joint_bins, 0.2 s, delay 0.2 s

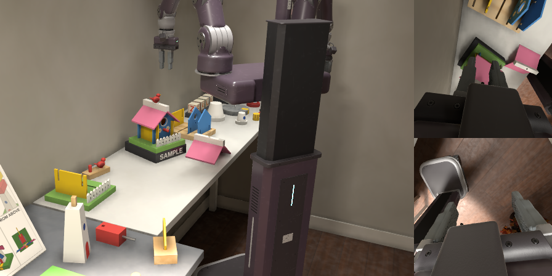R joints 62 12 22 126 0 19 -62, 192 -436 295, 0 -1 -100, 0 -100 1, 94. L joints -2 26 18 94 0 43 -44, 470 174 326, -1 0 -100, -72 -69 1, 26. Torso joints 850. Base. Camera -1333 1049 734, 80 -49 -34, -51 -86 4

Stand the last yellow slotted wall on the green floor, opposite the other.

128 128 128 128 128 128 128 255 117 153 122 102 128 135 121 70 128 128 128 128
